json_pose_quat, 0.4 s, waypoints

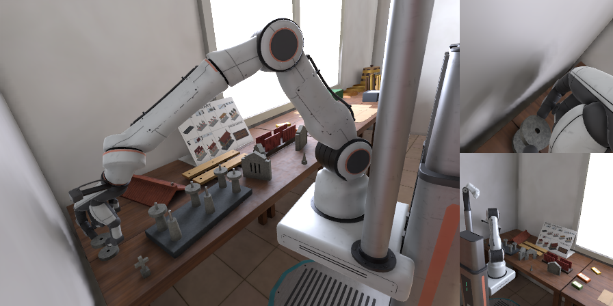R 513 544 846, -3 14 -99, 96 27 1, 29, tips 23 32 158, 23 101 160, 9 64 89, -14 60 79, -32 59 72. Base. Camera -101 631 1255, 64 -67 -38, -75 -65 -13
{"arm": {"position": [0.513, 0.544, 0.846], "rotation": [0.054, -0.604, -0.794, -0.046], "gripper": 0.029, "thumb": [0.023, 0.032, 0.158], "index": [0.023, 0.101, 0.160], "middle": [0.009, 0.064, 0.089], "ring": [-0.014, 0.060, 0.079], "little": [-0.032, 0.059, 0.072]}, "base": [0.000, 0.000, 0.000]}

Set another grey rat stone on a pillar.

{"arm": {"position": [0.513, 0.543, 0.826], "rotation": [0.053, -0.605, -0.793, -0.048], "gripper": 0.014, "thumb": [0.023, 0.035, 0.157], "index": [0.024, 0.096, 0.159]}}
